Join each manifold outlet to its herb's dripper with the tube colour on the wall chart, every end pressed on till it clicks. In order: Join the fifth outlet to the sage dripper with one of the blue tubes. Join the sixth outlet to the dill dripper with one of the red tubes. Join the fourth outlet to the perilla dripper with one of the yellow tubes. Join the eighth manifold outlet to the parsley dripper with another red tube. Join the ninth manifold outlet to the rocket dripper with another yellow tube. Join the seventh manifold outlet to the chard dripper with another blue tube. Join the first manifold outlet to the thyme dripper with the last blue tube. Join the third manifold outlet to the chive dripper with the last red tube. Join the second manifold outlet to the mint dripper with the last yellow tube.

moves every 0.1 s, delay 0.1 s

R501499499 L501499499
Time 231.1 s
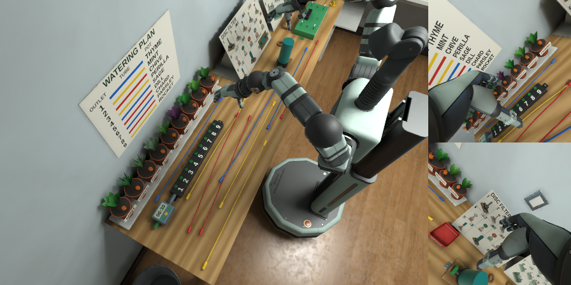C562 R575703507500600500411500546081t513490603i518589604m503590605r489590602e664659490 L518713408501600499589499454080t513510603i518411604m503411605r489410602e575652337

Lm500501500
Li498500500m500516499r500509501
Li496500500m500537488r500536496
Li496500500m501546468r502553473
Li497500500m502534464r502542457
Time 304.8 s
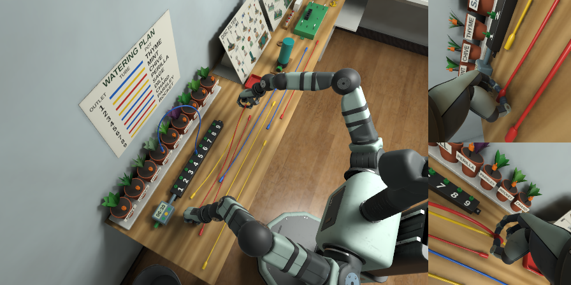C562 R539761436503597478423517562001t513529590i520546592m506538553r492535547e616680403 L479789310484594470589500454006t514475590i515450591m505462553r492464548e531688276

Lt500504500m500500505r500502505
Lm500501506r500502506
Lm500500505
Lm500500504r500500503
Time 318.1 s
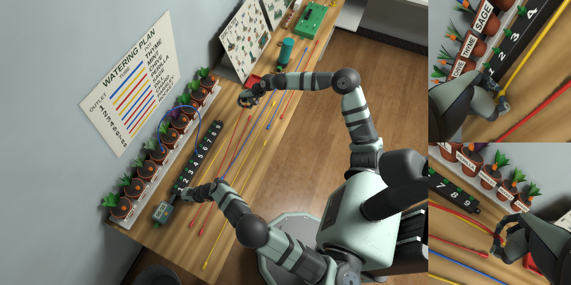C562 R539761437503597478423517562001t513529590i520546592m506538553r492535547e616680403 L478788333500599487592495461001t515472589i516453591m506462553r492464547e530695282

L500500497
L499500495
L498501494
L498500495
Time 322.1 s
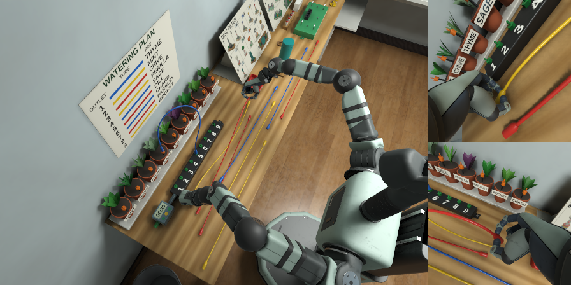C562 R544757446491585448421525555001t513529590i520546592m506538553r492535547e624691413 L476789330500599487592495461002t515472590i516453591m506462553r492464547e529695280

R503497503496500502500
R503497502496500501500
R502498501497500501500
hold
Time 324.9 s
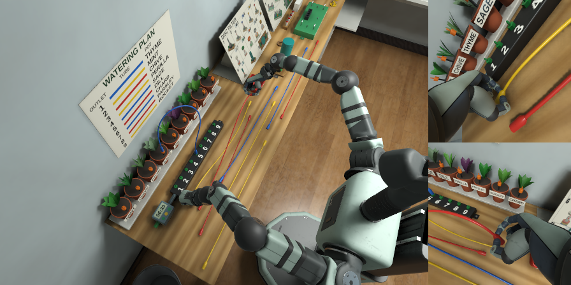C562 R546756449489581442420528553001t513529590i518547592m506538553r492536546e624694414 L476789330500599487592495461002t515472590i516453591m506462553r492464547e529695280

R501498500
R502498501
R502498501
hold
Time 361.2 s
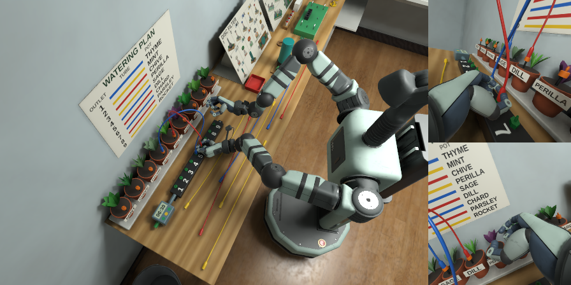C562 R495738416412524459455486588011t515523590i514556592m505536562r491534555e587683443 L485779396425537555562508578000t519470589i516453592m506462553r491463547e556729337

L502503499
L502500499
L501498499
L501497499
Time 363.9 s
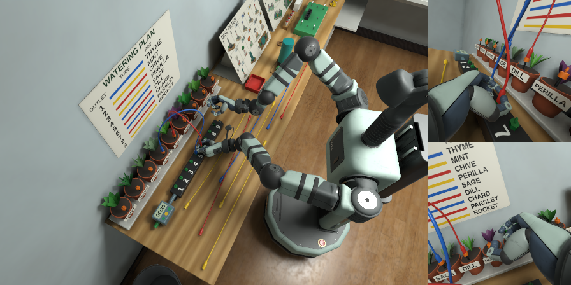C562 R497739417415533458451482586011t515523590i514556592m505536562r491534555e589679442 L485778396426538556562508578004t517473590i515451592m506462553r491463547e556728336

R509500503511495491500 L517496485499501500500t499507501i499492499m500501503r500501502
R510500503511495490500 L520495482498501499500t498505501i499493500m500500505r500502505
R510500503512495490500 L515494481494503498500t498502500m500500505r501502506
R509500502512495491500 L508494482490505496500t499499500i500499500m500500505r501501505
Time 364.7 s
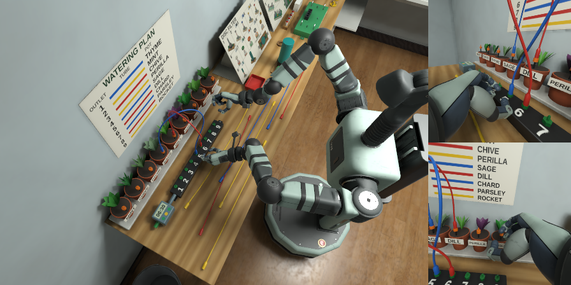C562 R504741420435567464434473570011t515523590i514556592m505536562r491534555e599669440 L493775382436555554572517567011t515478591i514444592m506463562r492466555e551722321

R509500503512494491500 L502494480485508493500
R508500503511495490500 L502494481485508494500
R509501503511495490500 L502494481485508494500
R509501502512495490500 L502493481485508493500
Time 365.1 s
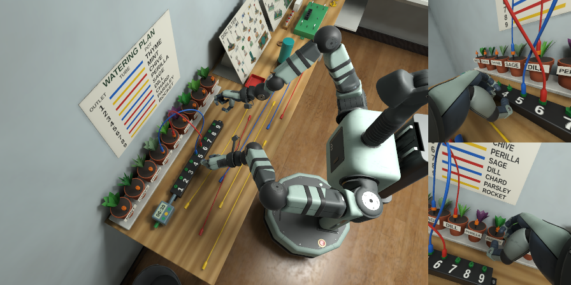C562 R508742422448580471425472559011t515523590i514556592m505536562r491534555e602665439 L494773374448572547581524554011t515477591i514444592m506463562r492466555e551712313

R509501502512495491500 L502493480485508493500
R509501502512495491500 L502493479485508494500
R509501503512495490500 L502494475485508494500
R509501503511495490500 L503493471485509494500
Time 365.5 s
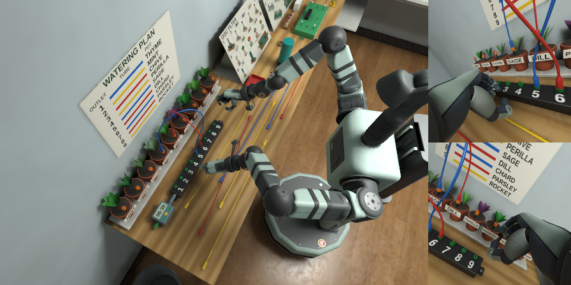C562 R512743424461590483417473549011t515523590i514556592m505536562r491534555e605662435 L495771365460585535589526538011t515477591i514444592m506463562r492466555e553703306

R509501503511495491500 L503493464486510494500
R509501502511495491500 L504493459487510494500
R509501502512494490500 L505493454487510494500e513491460
R509502502512494490500 L505492451486511494500e516493457
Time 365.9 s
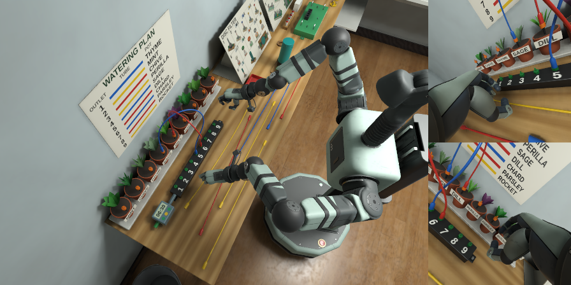C562 R516744425475597495410479538011t515523590i514556592m505536562r491534555e606660430 L497769350472594521595524520011t515477591i514444592m506463562r492466555e557697293

R509502503512495491500 L505492450486511494500e519495458
R509502503511495491500 L505492451487511494500
R509502503511495490500 L505493451487511494500
R509502503512495490500 L505492451486511494500
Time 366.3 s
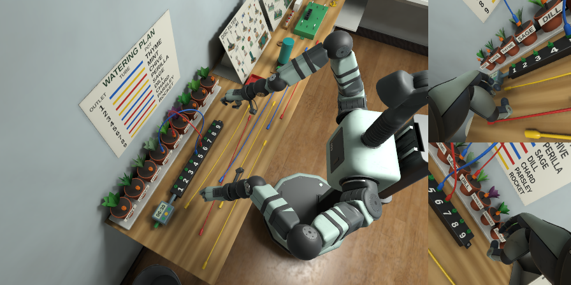C562 R520745427488599511405486528011t515523590i514556592m505536562r491534555e606659425 L499766328483598507599517501011t515477591i514444592m506463562r492466555e565694275

R509502503511495491500 L505493451486511494500
R509502503510495492500 L505493453487511494500
R508502503509496493500 L505494459488509494500
R507502503508497494500 L505494465490508495500
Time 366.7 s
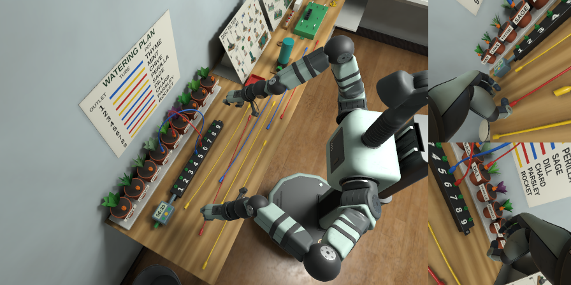C562 R523746428500597526402495519011t515523590i514556592m505536562r491534555e605659419 L501764308491599490598507483011t515477591i514444592m506463562r492466555e574693263

R505502502506497495500 L503495474492506497500
R504501502504498496500 L503497481494504498500e505503493
L502498491497502499500
hold
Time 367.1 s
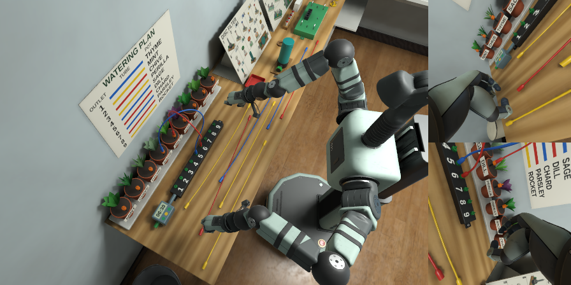C562 R525747429505594533401500516011t515523590i514556592m505536562r491534555e605659415 L502762297494598481597501474011t515477591i514444592m506463562r492466555e579693258

hold
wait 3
R501500501
L501499502
hold
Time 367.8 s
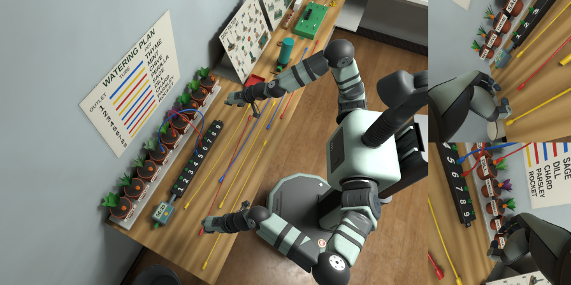C562 R525747429505594533401500516011t515523590i514556592m505536562r491534555e604659415 L502762297494598481597500474011t515477591i514444592m506463562r492466555e579694258

hold
hold
B500500499
B501503490
B502509474
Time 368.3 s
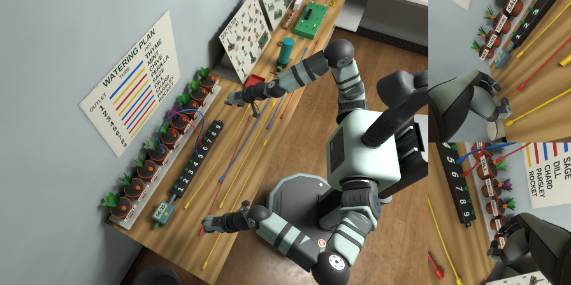C562 R525747429505594533401500516011t515523590i514556592m505536562r491534555e604659415 L502762297494598481597500474011t515477591i514444592m506463562r492466555e579693258

B504515456
B506519443
B507521436
B507521435
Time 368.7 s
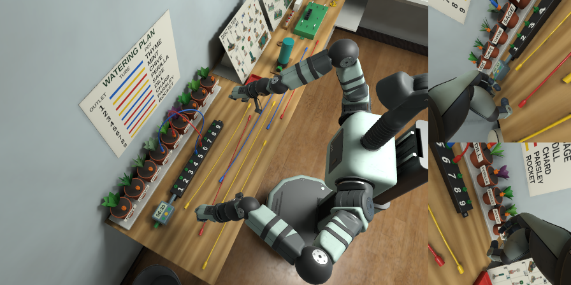C562 R531747438509594533404500527011t515523590i514556592m505536562r491534555e608659415 L494762309492598482593501464011t515477591i514444592m506463562r492466555e565694262

B506519441
B505516452
B503510469
B501504487
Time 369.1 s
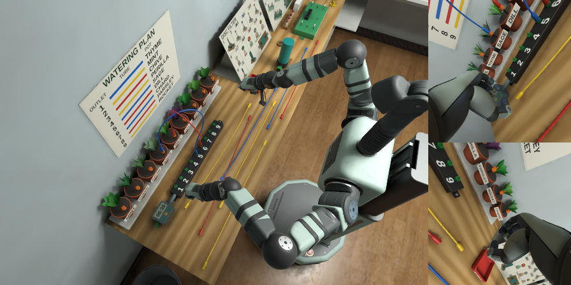C562 R542747450514594531410500543011t515523590i514556592m505536562r491534555e615659414 L483762329490598483586500448011t515477591i514444592m506463562r492466555e546693271

hold
hold
hold
hold
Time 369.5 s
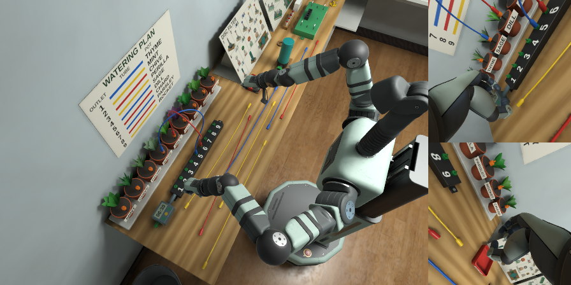C562 R544747451515594530411500545011t515523590i514556592m505536562r491534555e616659414 L482762332489598483584501446011t515477591i514444592m506463562r492466555e544693272

R501501500
R502506502 L499503499
R504514505 L497507498
R504524507 L494512496500501500500
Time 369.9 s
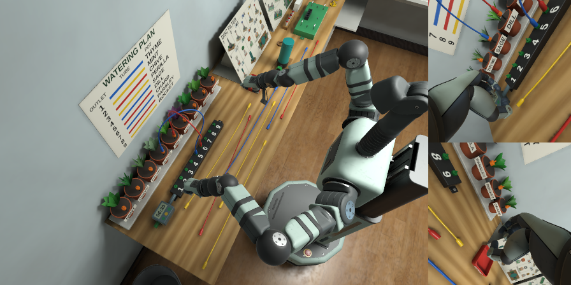C562 R544748451515594530411500545011t515523590i514556592m505536562r491534555e615659414 L482763332489598484584500446011t515477591i514444592m506463562r492466555e544694272

R505532509 L492517494
R506541511 L489522492500502500500
R506545512500501500500 L488524491
R506543512 L488522492
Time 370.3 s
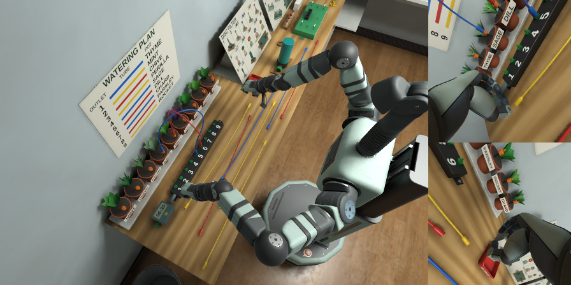C562 R546761455515594530410500545011t515523590i514556592m505536562r491534555e609664418 L478770329489598484584500445011t515477591i514444592m506463562r492466555e542697272

R506537511 L490519493500501500500
R505528509 L493514494
R504519505 L496509496500501500500
R503509502 L498504498
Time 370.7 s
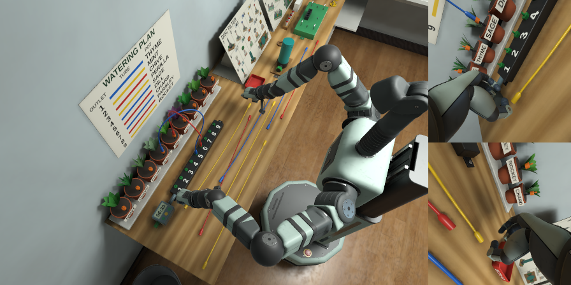C562 R548777459516594530411500545011t515523590i514556592m505536562r491534555e601673424 L473779326489598484583500444011t515477591i514444592m506463562r492466555e541701272

R502503501
hold
hold
R501504499 L502504501500499501500
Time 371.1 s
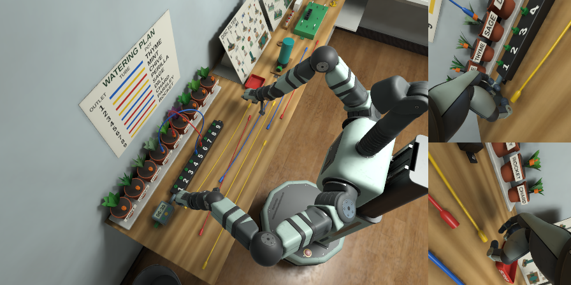C562 R548780460516594530411500545011t515523590i514556592m505536562r491534555e600675425 L473780326489598484582500443011t515477591i514444592m506463562r492466555e540702272

R500509497500499500500 L503509502500498501500
R500513496 L503513502500497500500
R499514497 L503514502
R500513498500499501500 L502513501499498500500
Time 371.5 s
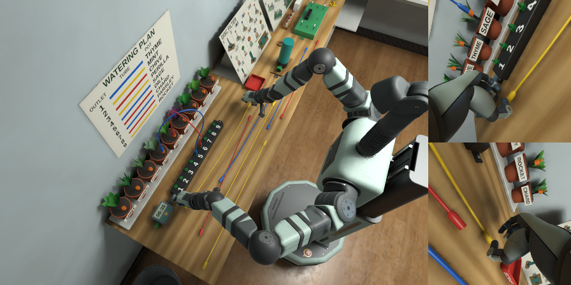C562 R548784459515594530410500545011t515523590i514556592m505536562r491534555e598677425 L473784326489598484584500446011t515477591i514444592m506463562r492466555e539703273

R501510499 L502510501
R502509500 L502508500
R501508500t499502500i500498500 L502507500t500498500i500502500
R501505500t500505500i501495500 L501505500t500495500i501505500
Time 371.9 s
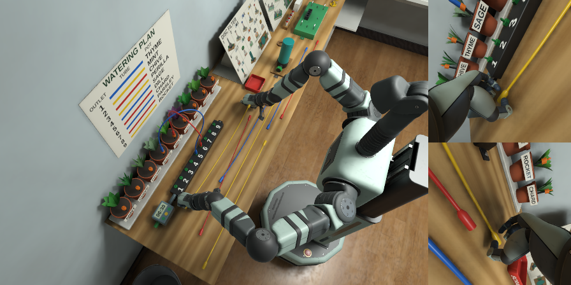C562 R547788458515594531410500544011t515523591i514556592m505536562r491534555e596680425 L473789326489598483585500447011t515477591i514444592m506463562r492466555e538705275

R501503500i501495500
R501501501t500503500i501495500 L501501501i501505500
Ri501495500 L502501501i501505500
Rt500501500i501495500 Lt500499500i501505500
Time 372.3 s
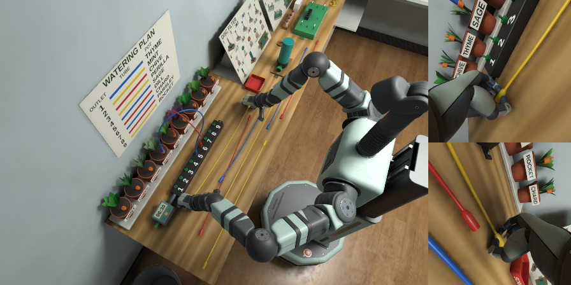C562 R547790458514594531410500544003t515527591i515550592m505536562r491534555e595682425 L473790326489598483585500447003t515473591i515450592m506463562r492466555e538705275

Rt500498499i500498499 Lt500501499i500501499
Rt500503498i500496497m500500498r500500499 Lt500497497i500504497m500500498r500500498
Rt501507496i501493495m500500497r500500497 Lt501493496i501507496m500500497
Rt501509496i501493496 Li501506497r500500497
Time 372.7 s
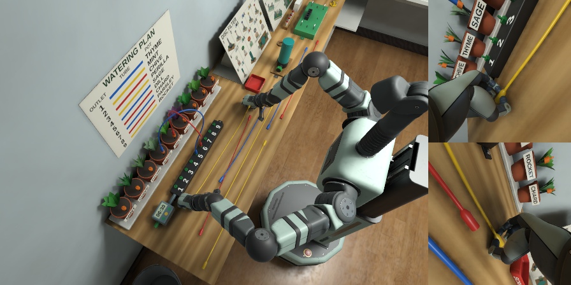C562 R547790458514594531410500544003t515527590i516548591m505536561r491534555e595682426 L473790326490598483585500447003t515473590i515452591m506463561r492466554e538706275

Rt501509496i501491496m500500497r500500498 Lt501495499i501504499m500500497
Ri502491496r500500498 Lt500497499r500500498
Rt501509497m500500497r500500498 Lm500500497r500500498
R501499500t501509496r500500498 L501498501t500495499r500500498
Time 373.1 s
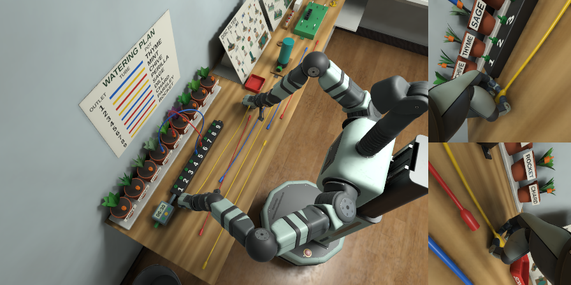C562 R547790458514594531410500544001t515528590i516547592m506536558r491534551e595682426 L473790326489598483585500447002t515473590i516453592m506463558r492466552e538706275

R501495500 L501495501498500502500t500496499m500500497r500500498
R501490500m500500497r500501498 L501492501496500503500t501496499r500500498
R501486500 L502490501495500503500m500500498r500499498
R501486501499500501500 L503490501495500503500m500499498e499497504
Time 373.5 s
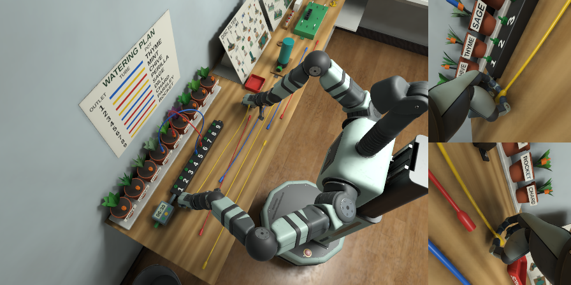C562 R547787458514594531410500544001t514528589i518547592m506536555r491534549e596680425 L473788326487597480585500447002t515473590i516453592m506463555r492466549e538705276

R502486501498500503500i500491494m500501499r500501498 L502490501496500504500r500499499
R502487501496501505500 L502490500496500503500r500499499
R502485500494502508500 L502489500498500502500
R502484501493502511500t503508497m500501499r500501499 L502488501502499502500
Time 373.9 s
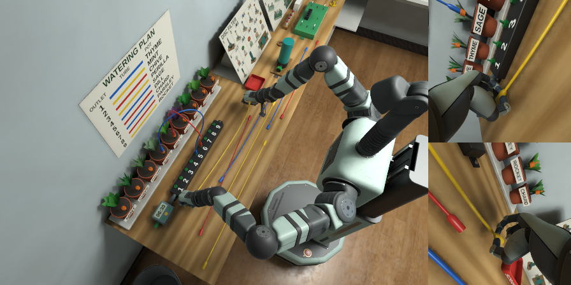C562 R547782458510596527411497545000t514529589i520546591m506537553r491536547e600676426 L473785326483595474585501447003t515473590i516453592m506462553r492465548e538703276

R502482501492502513500 L502486500507499501500
R502481500491502513500 L502483500512499500500
R502480500491502513500 L502480500515498499500
R502481500491502513500 L502478500517498499500
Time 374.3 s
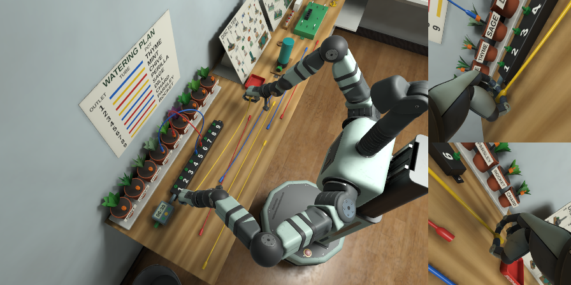C562 R547774458493599515413487548001t514529589i520546591m506538552r491536546e609671433 L474779327482597485585508449003t515473590i516453592m506462553r492464547e540702271

R502481501491503513500 L503478501518498499500
R502481501491504513500 L503478501519497499500
R502481500490504513500t504508497i497490494 L504477502519496499500
R502481500490504513500 L505478503518495499500
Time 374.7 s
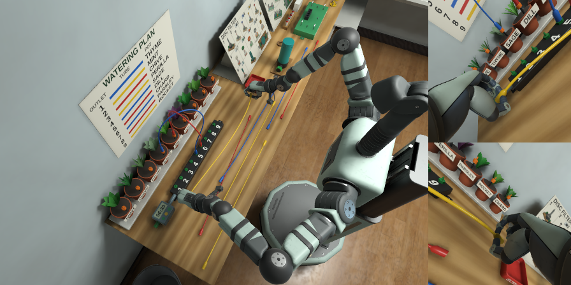C562 R547766458475597503419477555001t514529589i520546591m506538552r491536546e620668440 L474770328484598510588519456003t515473590i516453592m506462553r492464547e546706261

R502481500491505512500 L505478504517495498500
R502482500491505512500 L506478505518495498500
R502483499490505512500 L506478505518495499500
R502483499490505512500 L506480505517494499500
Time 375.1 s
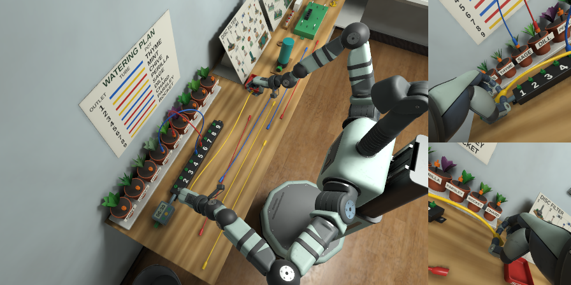C562 R546759457458591493428472563002t516528590i518547592m506538552r491536546e629668446 L476761331484593534591527469003t515473590i516453592m506462553r492464547e551710254

R501483498490506512500 L508480509517493498500
R500484497490506511500 L511481512517493497500
R500485496490506511500 L512482513517493497500
R500485497490507511500 L512483513517492497500
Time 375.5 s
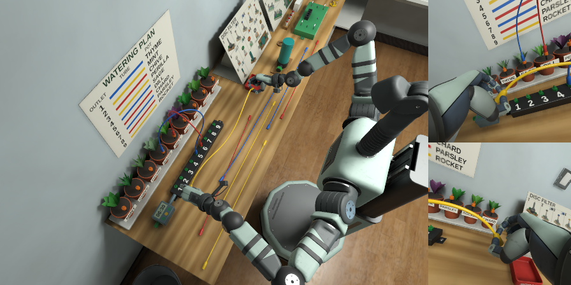C562 R546752456443581484438471573002t516528590i518546592m506538552r491536546e636669450 L480753335483582554594529485003t515473590i516453592m506462553r492464547e555713250

R501485497490507511500 L512483514517492497500
R501485496490507511500 L512482515516492497500
R500485496490506511500 L513483515516492496500
R500485496490506510500 L514483516516492497500
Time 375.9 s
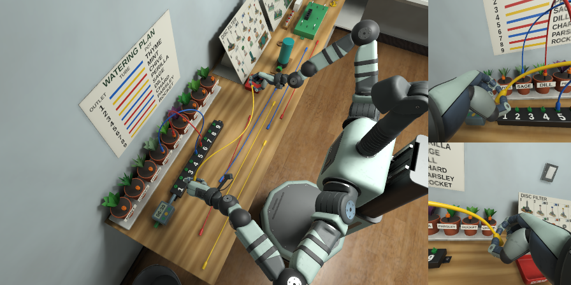C562 R545745454429568480451474583002t516528590i518546592m506538552r491536546e640669451 L484745342479568570596526503003t515473590i516453592m506462553r492464547e556715249

R499485493489507510500 L517484521515492497500
R498485489489507510500 L521484528514492496500
R495486484489507509500e489492489 L524485535514492495500
R493486481489507508500 L527486540513493495500e477470533
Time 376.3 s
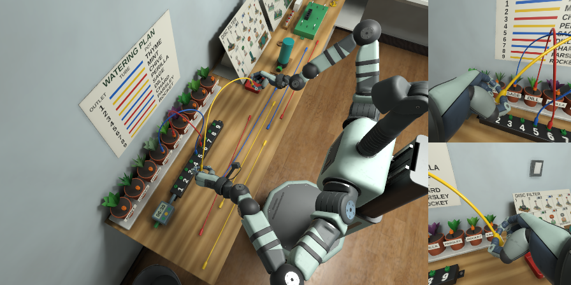C562 R544738451419554478463481591002t516528590i518546592m506538552r491536546e641669451 L491738352473554580596519520003t515473590i516453592m506462553r492464547e554711252

R493486479489507507500t503510496i500491494 L529487541512493495500e475463544
R493486479489507507500 L528486540512493495500e476459556
R494487482490506507500 L526487537511493496500e481458564
R495490485491505506500i502493496 L523489532509494496500t502495499i501505497e488462566
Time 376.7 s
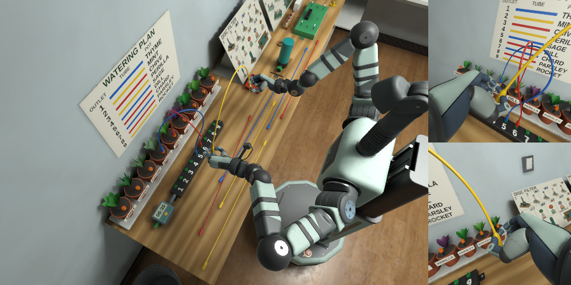C562 R540732442412541478473492596002t519528591i516546591m506538552r491536546e633662440 L502733369468541585595507532003t515473590i516453592m506462553r492464547e544697269

R497492489493504504500 L518490526508495497500t502494498i501506496e495469556
R498494492495503503500 L513493518506496498500i501507496e500478542
R499496495t499509495i500491495 L507496508t501497499i500504498e501488524
L503498502t500497499e501496509
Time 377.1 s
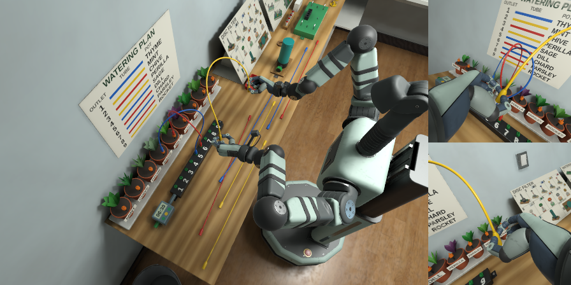C562 R538729438408534479478499597002t519528591i517547592m506538552r491536546e627659431 L508729378464535587593501538002t516472590i516453591m506462553r492464547e541684291

Le500500502
Ri501493496
hold
hold
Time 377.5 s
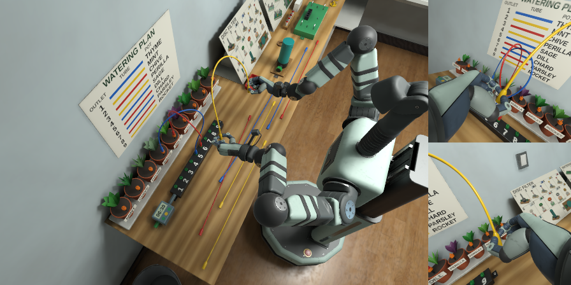C562 R538729438408534479478499598002t519528591i515547591m506538552r491536546e627659431 L508729378464534587592501538003t516473591i515453592m506462553r492464547e542682294

hold
L501500499
hold
Rt498509495
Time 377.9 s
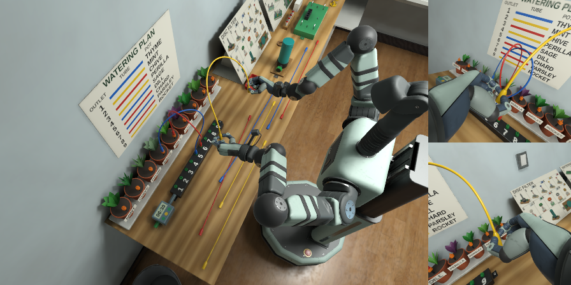C562 R538729438408534479478499598002t519528591i515547591m506538552r491536546e627659431 L508729378464534587592501538003t516473591i515453592m506462553r492464547e542682294

L502500500
hold
hold
hold
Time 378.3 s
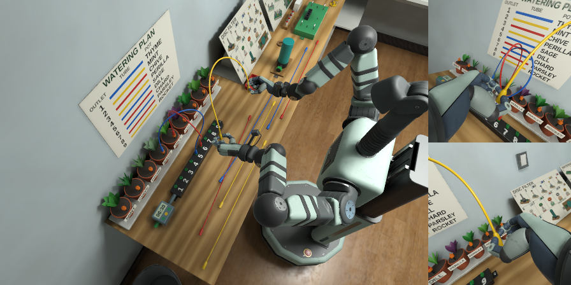C562 R538729438408534479478499598002t518528591i515547591m506538552r491536546e627659431 L508729378464534587592501538003t516473591i515453592m506462553r492464547e542682294

hold
B500500501
B497498511
B492494528
